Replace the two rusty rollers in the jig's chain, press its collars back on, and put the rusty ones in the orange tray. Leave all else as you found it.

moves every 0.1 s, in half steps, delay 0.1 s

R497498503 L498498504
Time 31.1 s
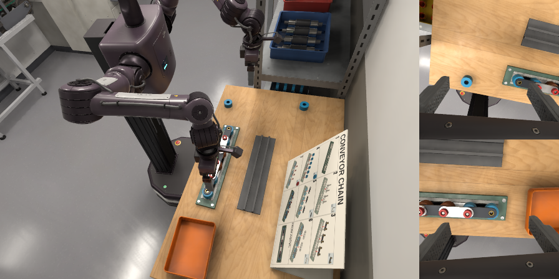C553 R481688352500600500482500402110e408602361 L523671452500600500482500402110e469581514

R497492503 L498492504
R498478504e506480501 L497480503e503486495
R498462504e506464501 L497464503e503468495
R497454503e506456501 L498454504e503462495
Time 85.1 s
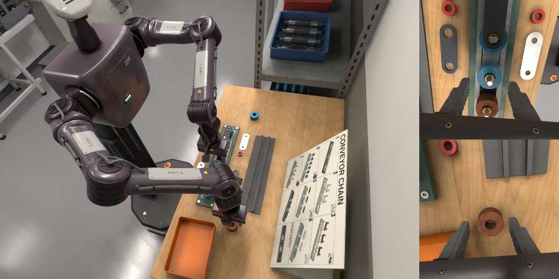C553 R491724328501600500595500469054e425622317 L482714385501600500407501536054e482616455

R492474589 L547490575499524502500
R491480591 L555502585499524502500
R489486590e523492522 L556510588502524501500
R489490592 L555512587501524498500
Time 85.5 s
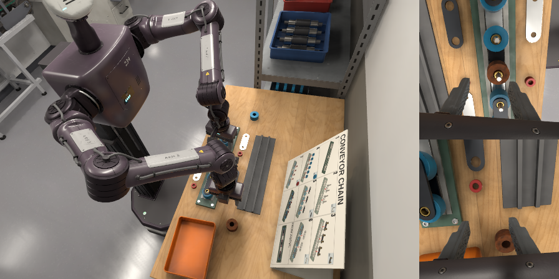C553 R490720345500600500595500469054e428619320 L492714401500600500414500551054e485613470

R489492590 L555514587500524500500e505492562
R489492592 L555518587500526500500e502494554
R489492592 L555518585500526500500
R489494590 L555520587500524500500e501512555
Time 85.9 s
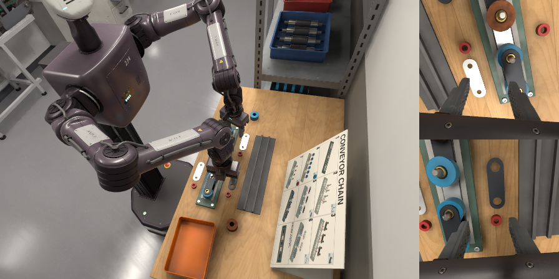C553 R488719365500600500595500469054e434619326 L504718419500600500426500567054e486612484

R491496591 L555522587501524498500e501524555
R490494592 L555522587501524498500e500536557
R488496589 L555522585500524500500e498530547
R490496584 L553522582500524500500e497528536
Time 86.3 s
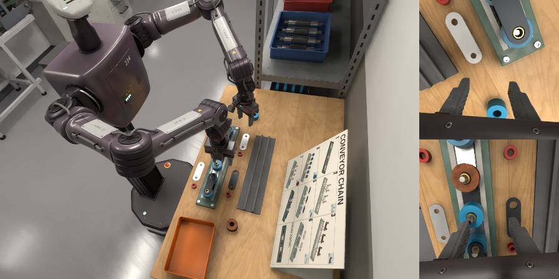C553 R486718385500600500595500469054e441620336 L517723439500600500439500579054e485617497

R491498566 L541516563501526498500e497522525
R493498543 L527512546501524498500e498520519
R493498519 L514504522501514498500
hold
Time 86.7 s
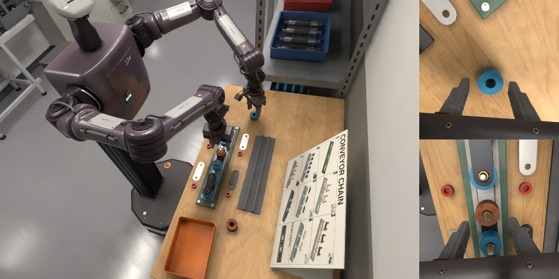C553 R485718399500600500595500469054e445621343 L526727452500600500454500589054e484621503

hold
hold
hold
L497498501
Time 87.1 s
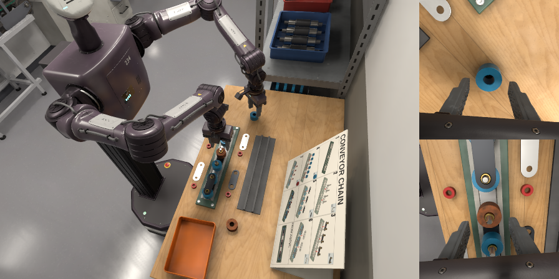C553 R485718398500600500595500469054e445621342 L526727452500600500455500589054e484621503

hold
hold
hold
R497516497 L497510497
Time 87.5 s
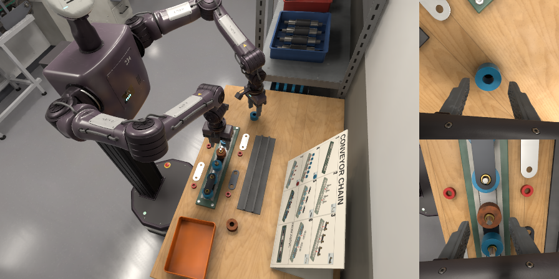C553 R485718399500600500595500469054e445621342 L526727452500600500455500589054e484621503

R497532497 L497522497
R496546498 L498532499
R497548501 L497536501
R498538499 L498528499
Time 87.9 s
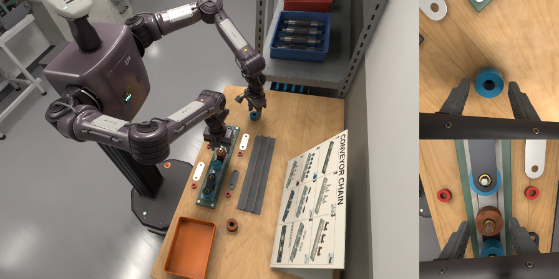C553 R485727398500600500595500469054e446627344 L526733452500600500455500589054e485625501

R496524498 L496516498500500500500
R496510498 L496504498
hold
hold
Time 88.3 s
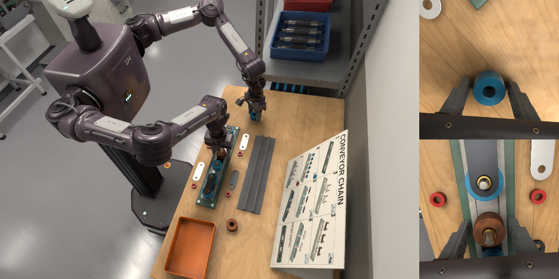C553 R485730398500600500595500469054e446629344 L526736452500600500455500589054e485626501

R498498499500500500460 L498498499500500500460
R498498499500500500460 L498498499500500500460
R498498499500500500460 L496498498500500500460
R496498498500500500460
R496498498500500500490 L497498501500500500460
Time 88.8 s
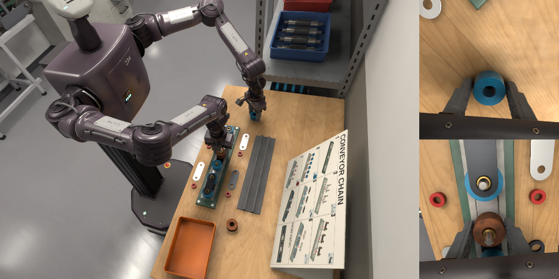C553 R485730398500600500595500469041e446629344 L526736452500600500455500589041e485626501

R496498498500500500490
R496498498500500500490 L496496498
R496492498 L496488498
R498482499 L498480499
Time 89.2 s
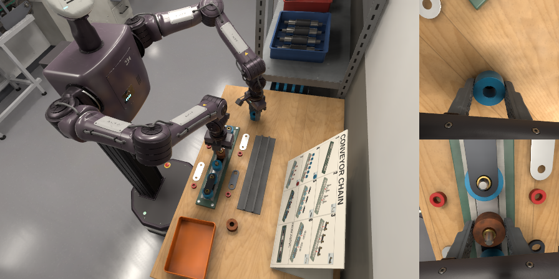C553 R485730398500600500595500469041e446629344 L526735452500600500455500589040e485626501

R498462499e499474497 L498472499
R496444498 L496468498
R496440500 L496478500
R496452498
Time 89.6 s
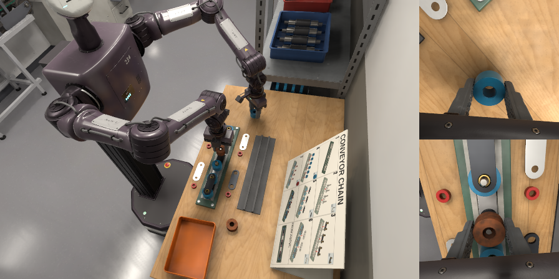C553 R485721398500600500595500469041e445622343 L526730452500600500455500589040e485623502

R498472499 L498498499
hold
hold
hold
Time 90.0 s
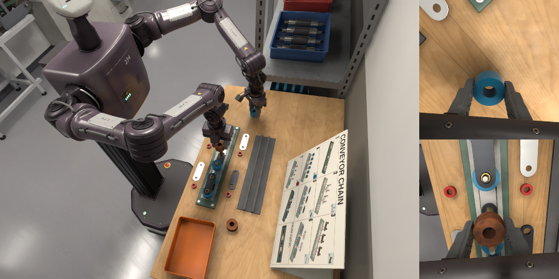C553 R485717398500600500595500469041e445621342 L526730452500600500455500589040e485623502

hold
hold
L496496498
R496498498 L495496497
hold
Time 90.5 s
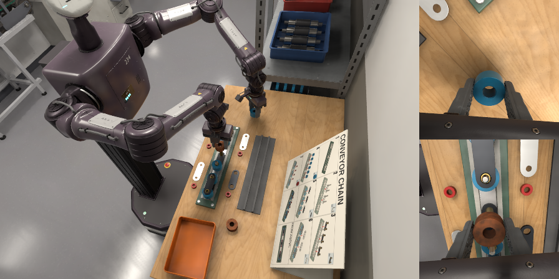C553 R485717398500600500595500469041e445621342 L526730451500600500455500589040e485623502

hold
R496496498 L498498499
hold
R498492490e496488498 L493490492500494500500
R498486475e491474491 L482474481500482500500
R498486448e482472476 L467462463501474498500
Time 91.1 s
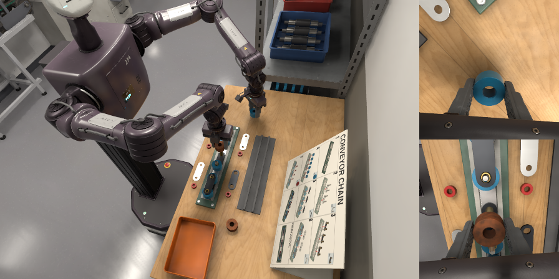C553 R485716397500600500595500469041e443618341 L525729450500600500451500587040e485623502

R499492422501500498500e473482459 L450462437501470498500
R500502405e468496450 L438468420500470500500
R502508400e467502452 L433472416502472501500
R503512402 L432480418501472503500
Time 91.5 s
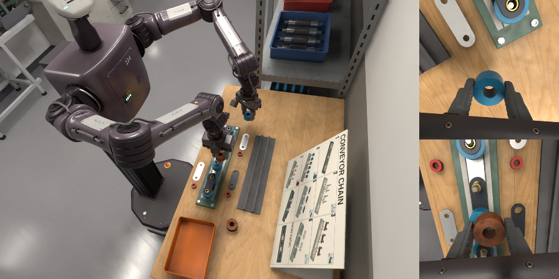C553 R485715379500600500595500469041e436615330 L514721436501600500433500574040e486621496

R502514404 L434484419499472502500
R502516406 L434484419498470499500e506496434
R502520406 L434486419500470500500e502484424
R501526408 L432488418500472500500e499490420
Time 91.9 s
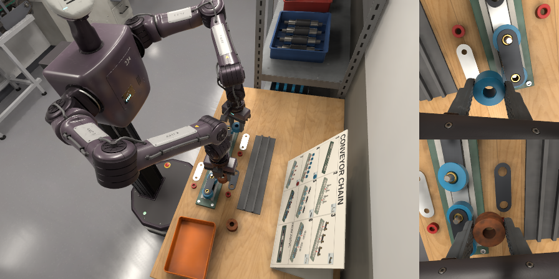C553 R487720358500600500595500469041e429617321 L500717418500600500418500557040e487620483

R500532410 L433492416500472500500e495494416
R500534428 L442498429500470500500e491490425
R501534454 L456502447499470502500
R501524478 L472502470497478501500
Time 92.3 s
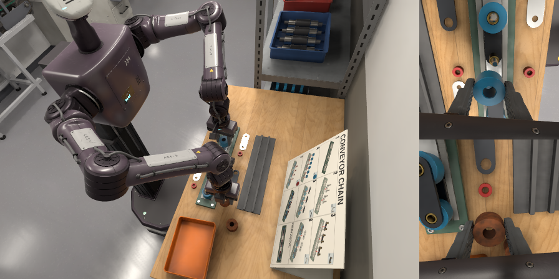C553 R487728340500600501595500469041e426621318 L487717400500600501407500538040e486619467

R500508496 L488500492
hold
L498498504
hold
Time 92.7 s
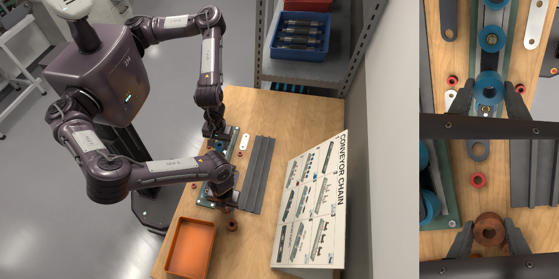C553 R488730338500600500595500469041e426622318 L485717398500600500405500531040e486619466

hold
L499500502
R500496504 L500500504
L500500504
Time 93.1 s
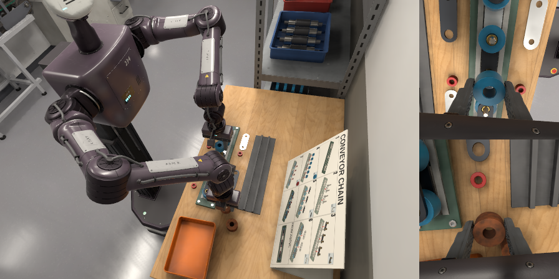C553 R487730338500600500595500469041e426622318 L485717397500600500405500531040e486620466

hold
hold
hold
R498510504 L498504504
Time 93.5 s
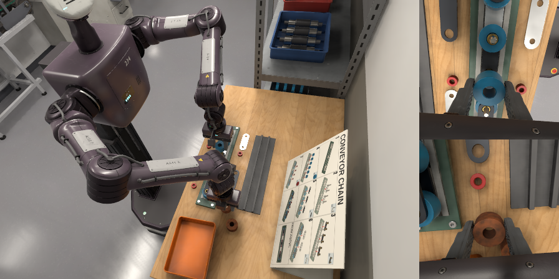C553 R488730338500600500595500469041e426622318 L485717398500600500405500531040e486620466

R498522504 L499512506
R499524502 L500524504500498500500
R499518502 L500530504
R497510503 L498534504
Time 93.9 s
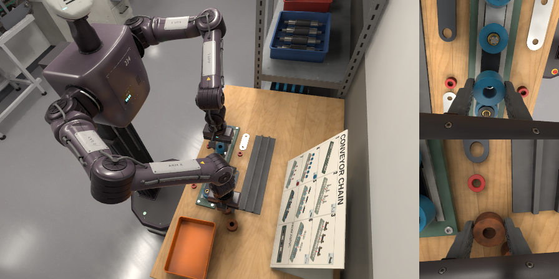C553 R488735338500600500595500469041e427625319 L485722398499600500405499531040e486623466

L497534503
L497532501
L499530502
L499518502
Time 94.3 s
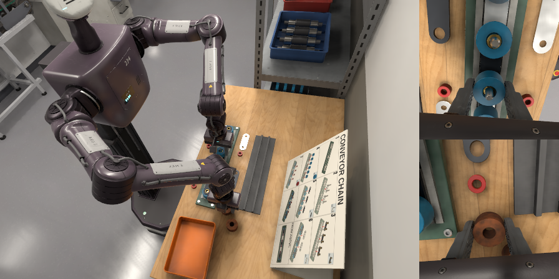C553 R488736338500600500595500469041e427625319 L485730398500600500405500531040e486627464

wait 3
R499498502500500500514 L498500504500500500514
R499498502500500500513
hold
hold
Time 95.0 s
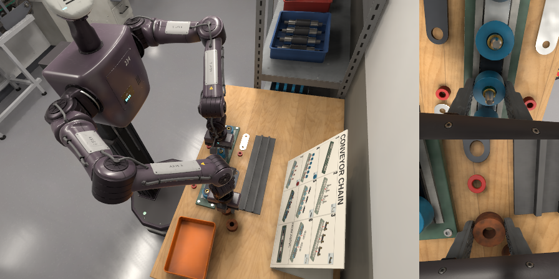C553 R488736338500600500595500469048e427625319 L485730398500600500405500531045e486628464

hold
hold
R497494501 L497492501
R497482501 L497474501
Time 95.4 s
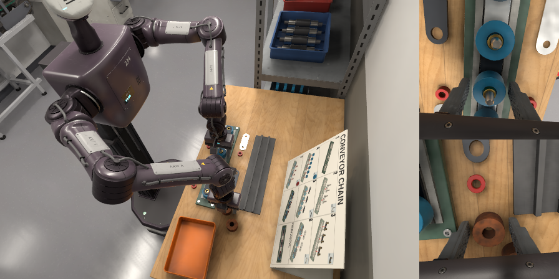C553 R488736338500600500595500469054e427625319 L485730398500600500405500531054e486627464

R498466504 L498452504e498468504
R499454511 L500434504
R503448523500500500488 L505426509500500500488
R509458548 L527448523
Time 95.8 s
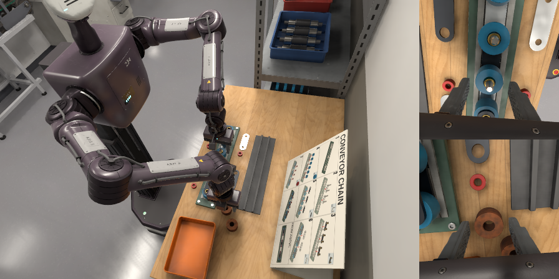C553 R488728339501600500595500469054e426621318 L485719398500600500405500531054e486619467

R516476569 L554478540
R523492583 L575504552
R523504588e551506552 L583524558
R520514584 L576544555
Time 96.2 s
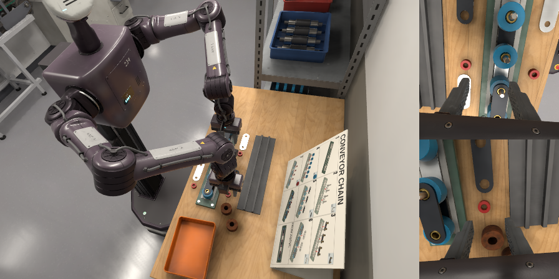C553 R492724354500600500595500469042e434621326 L498716407500600500405499531054e487618476

R518520576 L564556547
R510524555 L541558530
R505522531 L519548516
R501514512 L505528504
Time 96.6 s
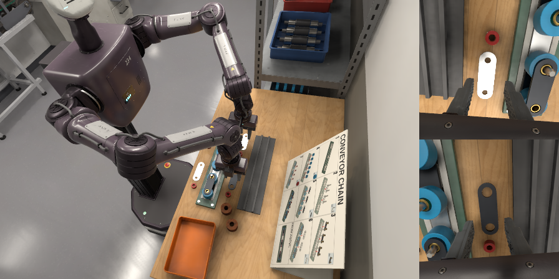C553 R496729369500600500595500469042e440625334 L511728416499600500405499531042e488625478

R498504504
hold
hold
hold
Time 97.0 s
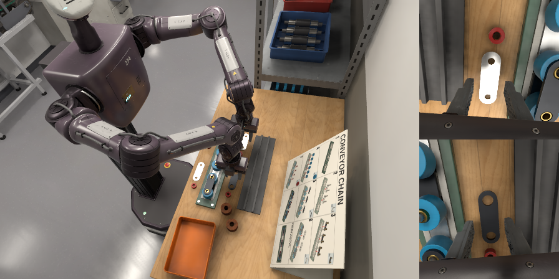C553 R496730370500600500595500469042e440625334 L511730416500600500405500531042e488626477

hold
R498506499 L498506504
R498516499498502499500 L497516503
R498524499 L497524503
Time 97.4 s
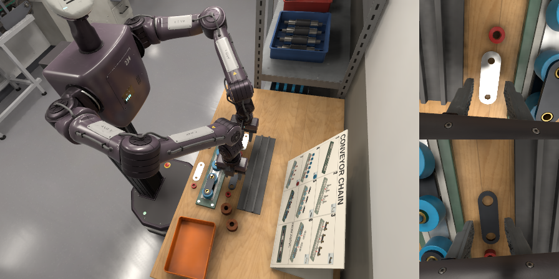C553 R496733370501600500595499469042e441627335 L511733416500600500405500531042e488627477

R498526499500500500500 L497526501
R498520499 L497520501
R497510501 L498510499
R497504501 L497504501
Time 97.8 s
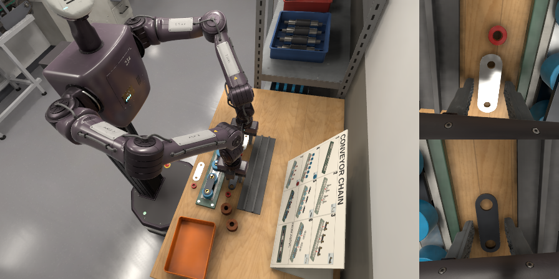C553 R497737370500600500595500469042e441629335 L511737416500600500405500531042e488629476

hold
R497498501
R497498501500500500460 L497498501500500500460
R497498501500500500460 L497498501500500500460
R497498501500500500460 L498498499500500500460
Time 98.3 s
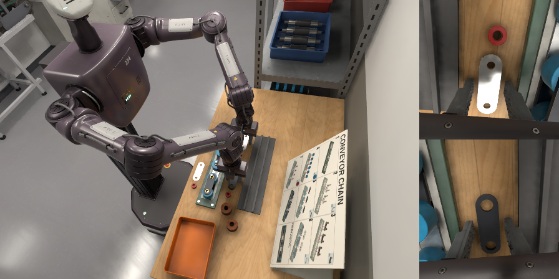C553 R497737370500600500595500469042e441630336 L511737416500600500405500531042e488630476

hold
L497498501500500500470
R497498501500500500470
R497496501 L497496501
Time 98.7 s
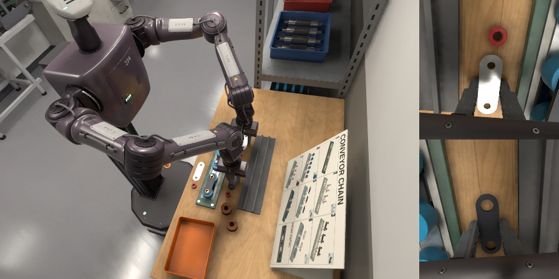C553 R496737370500600500595500469029e441629336 L511737416500600500405500531029e488630476

R497480501 L499484502e501486494
R497460501 L497468503e500476500
R492440507 L488450501e499474506
R483428518 L479438503
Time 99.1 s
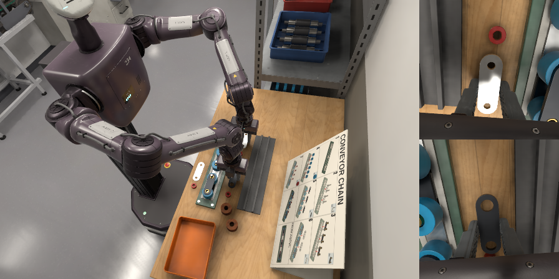C553 R496729370500600500595500469029e440625334 L510731416500600500405500531029e488625478

R473434538 L462438507
R461452555 L442448511
R454472567e507486514 L435458512
R452486570 L436470510
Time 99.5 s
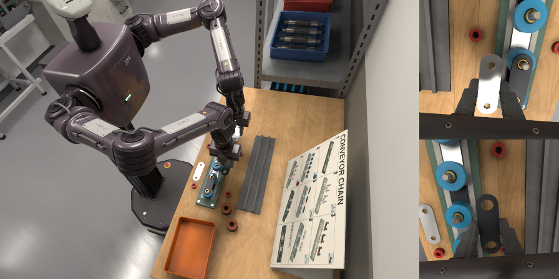C553 R487718383500600500595500469029e440619334 L498718418500600500405500531029e487619484

R461496557 L447486509
R473500538 L466498506
R484502519 L483502503
L494500499
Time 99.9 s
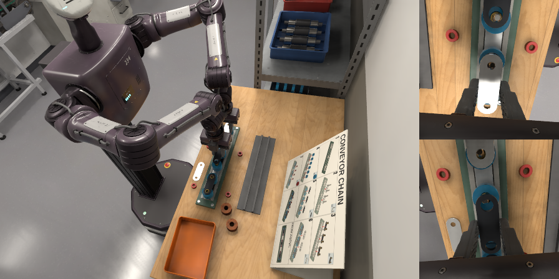C553 R483718391500600500595500469029e441620337 L492718419500600500405500531029e487619487

R497498501
hold
hold
hold
L496498500
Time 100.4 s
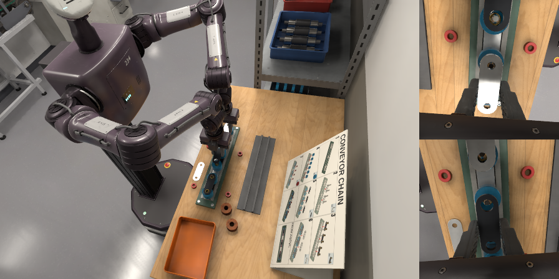C553 R483718391500600500595500469029e441620337 L492718419500600500405500531029e487619487

hold
hold
hold
R498506499
R497514501
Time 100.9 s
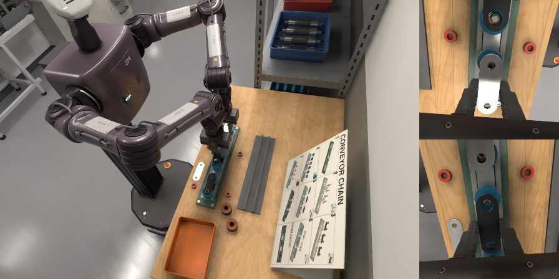C553 R483719391500600500595500469029e441620337 L492718419500600500405500531029e487619487

R497518501
R498522499
R497524501
R497522501
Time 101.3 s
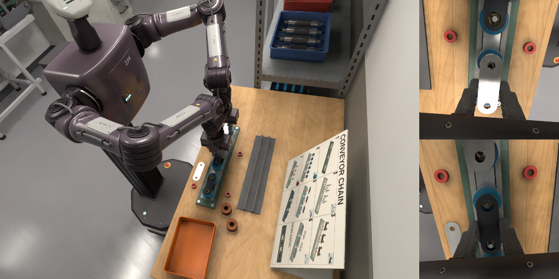C553 R483723391500600500595500469029e442623337 L492718419500600500405500531029e487619487

R498512499
hold
hold
hold
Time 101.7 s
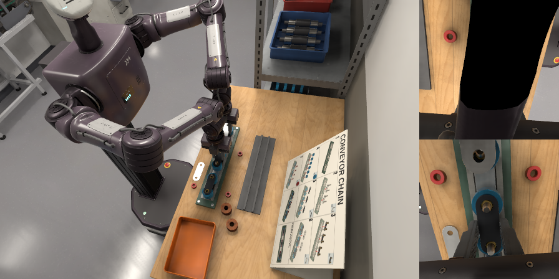C553 R483725391500600500595500469029e442624338 L492718419500600500405500531029e487619487

R498500499
R498498499500498500514
R498498499500498500513
hold
hold
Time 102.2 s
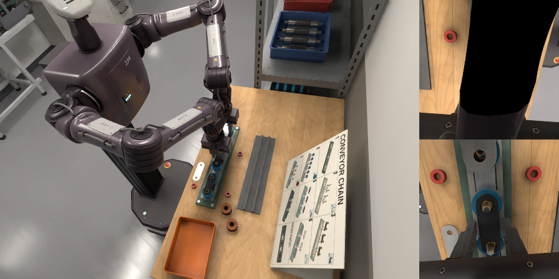C553 R483725391500600500595500470043e442624338 L492718419500600500405500531029e487619486

R496494500
R496478500
R496458500
R483454494e490472489
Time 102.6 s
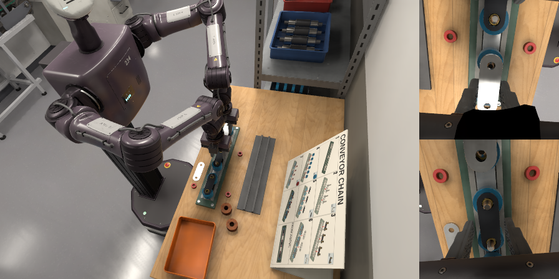C553 R482721391500600500595500470042e441622337 L492718419500600500405500531029e487619487

R466462489e483476479 L496498498
R438484476e470488460 L492498488
R418510469 L488498473e500498467
R416538468 L483498455
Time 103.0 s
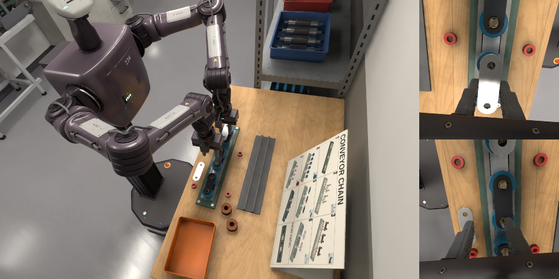C553 R470717386500600500595500470042e435618328 L491718416499600500405499531029e487618483

R428556471 L481498445
R456558482 L482498452
R479548493 L488498468
R491526500 L493498486498500499500
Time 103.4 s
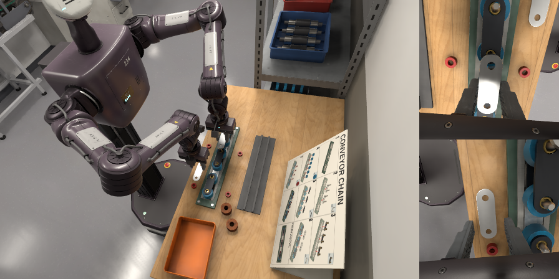C553 R460729381500600500595500470042e431625323 L487718406500600501405500531029e487619474

R497506503
hold
hold
R499508502
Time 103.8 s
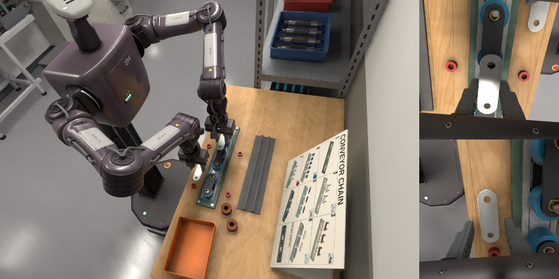C553 R460730382500600500595500470042e432626323 L487718405500600500405500531029e487619474

R499516502
R498522504
R498526504
R497520501
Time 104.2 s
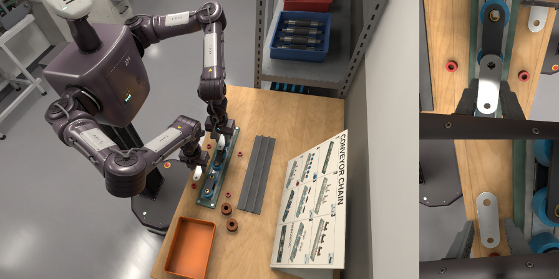C553 R460735382500600500595500470042e433629324 L487718405500600500405500531029e487619474

R500510500
R497504501
hold
hold
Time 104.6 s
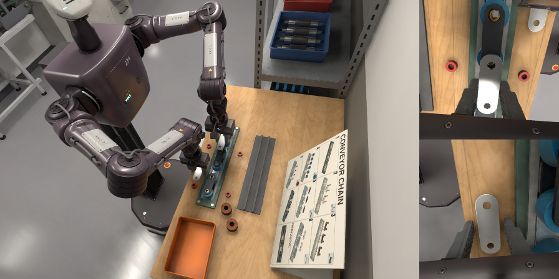C553 R460737382500600500595500470042e433630324 L487718405500600500405500531029e487619474

R499500502500500500460
R499500502500500500460
R499498502500500500460
R497498501500500500464
hold
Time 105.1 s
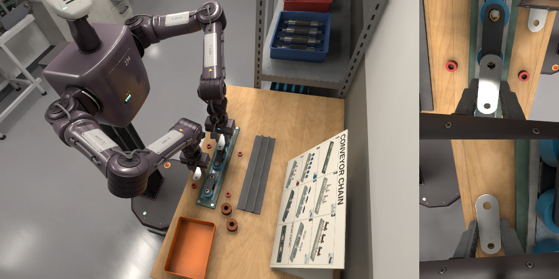C553 R460737382500600500595500470029e433630324 L487718405500600500405500531029e487619474

hold
R499494502
R499476502e500482500 L497500501e500502496
R500454500e496470498 L497502501e499500493
R513432495e492458494
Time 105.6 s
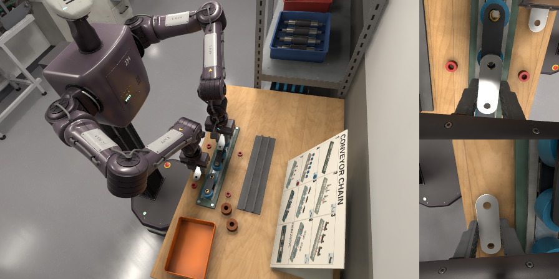C553 R460733382500600500595500470029e432626324 L487718405500600500405500531029e487619473

R531420490
R557430482 L499498502
R573454476
R565480479
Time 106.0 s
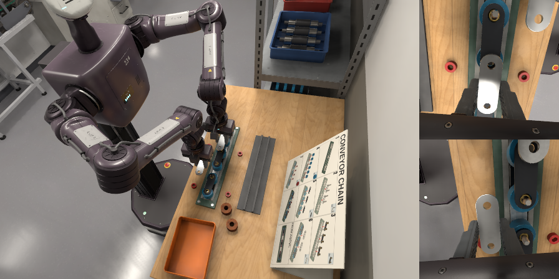C553 R469719378500600500595500470029e431619324 L487718405500600500405500531029e487619473

R544500485
R519504493
R503500499
hold
